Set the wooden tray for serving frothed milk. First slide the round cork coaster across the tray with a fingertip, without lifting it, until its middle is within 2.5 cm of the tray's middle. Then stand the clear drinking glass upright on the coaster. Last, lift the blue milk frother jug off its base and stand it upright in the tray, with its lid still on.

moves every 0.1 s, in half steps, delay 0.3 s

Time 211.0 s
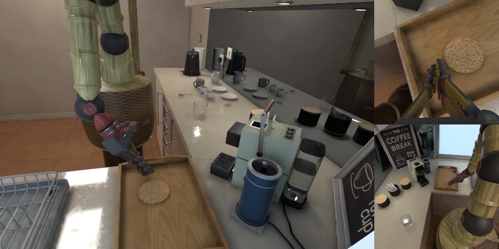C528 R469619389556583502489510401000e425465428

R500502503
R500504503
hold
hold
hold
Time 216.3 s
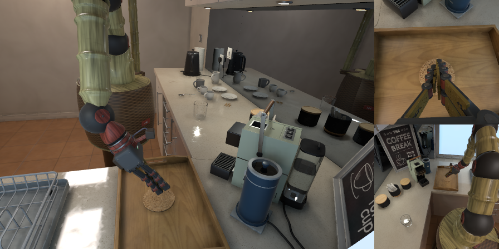C528 R484615366556583502520489403000e433470422

R495508507492486499500
R498514504494492500500
R501520504
R501518504
R501512504
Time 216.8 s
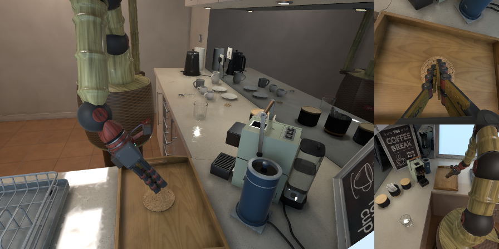C528 R482616368556583502538477410000e432471423

hold
hold
R503502500
R507502496
R510502494
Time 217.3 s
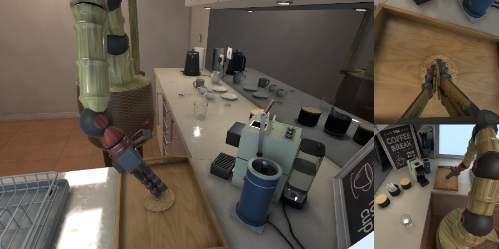C528 R482619368556583502538476411000e432473422

R513502494
R512502495
R512502495
R510502496
R510502496
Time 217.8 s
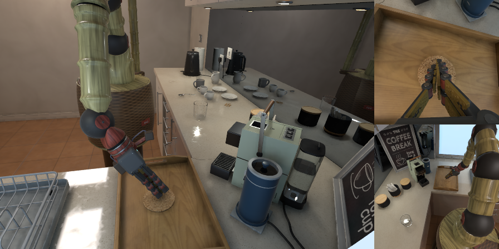C528 R484619366556583502538476411000e433474421

hold
hold
hold
R501486501
R500472503
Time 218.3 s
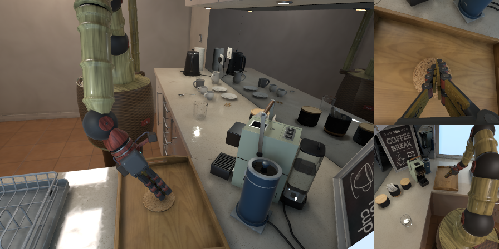C528 R486619364556583502538476411000e434475420

R498468504504506499500
R494476508510514499500
R494486508513520499500
R494492505516524500500
R494498508517524501500
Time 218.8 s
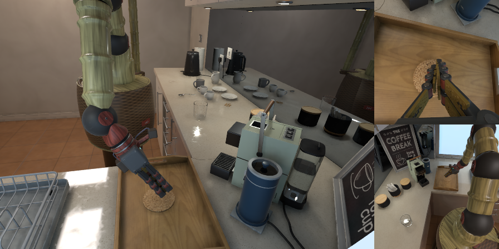C528 R486616365556583502536478409000e434472422

R494496508517524501500
R494496508516524500500
R494494508516524500500
R492496509517524501500
R494496508517524501500
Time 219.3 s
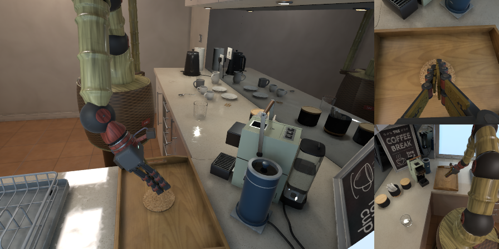C528 R484615366556583502515492402000e433470422

R494498508514522501500
R495498507511518501500
R497506505508514501500
R500516506506508500500
R501522504
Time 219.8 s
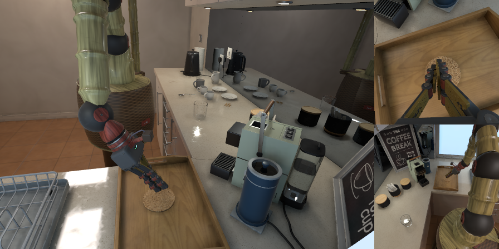C528 R483615367556583502493507400000e432469422

R503520503
R501510501
hold
hold
R504502499
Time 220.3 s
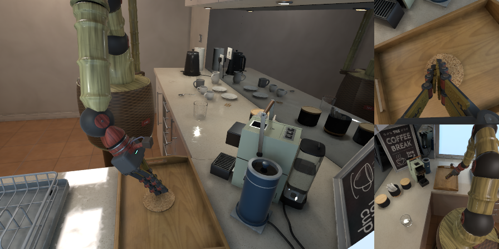C528 R483619368556583502490510401000e433472420

R507502496
R509502495
R510502496
R510502496
R509502498
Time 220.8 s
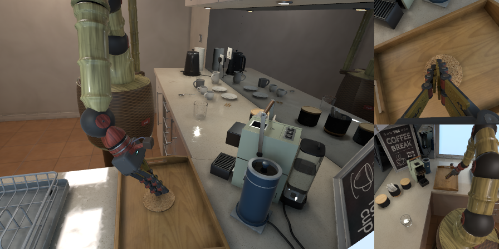C528 R484619367556583502490510401000e433473420

R507502496
R507502496
R509502495
R509502495
hold
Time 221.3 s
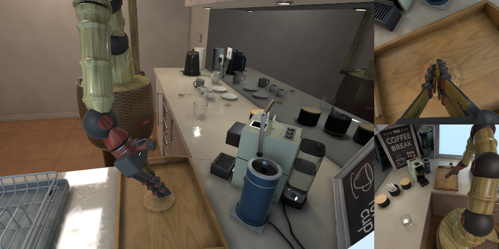C528 R486619365556583502490510401000e435474419

R504502502
hold
hold
R501486504
R501472504
R497468505496494498500
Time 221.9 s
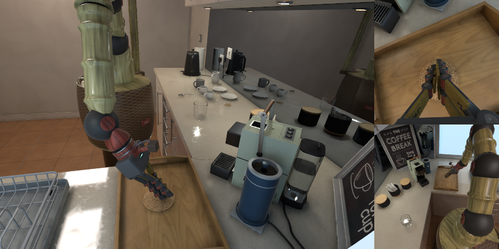C528 R487619363556583502490509401000e435474419

R491476508490486498500
R490488509486480499500
R490494506483476499500
R490498509484476500500
R490498509484476500500
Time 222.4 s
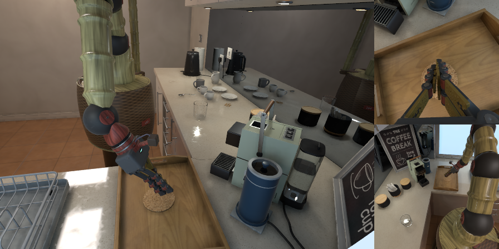C528 R487615364556583502494507400000e434471421

R490496509483476499500
R490498509483476499500
R491498511483476499500
R492498509484476500500
R491498511484478500500
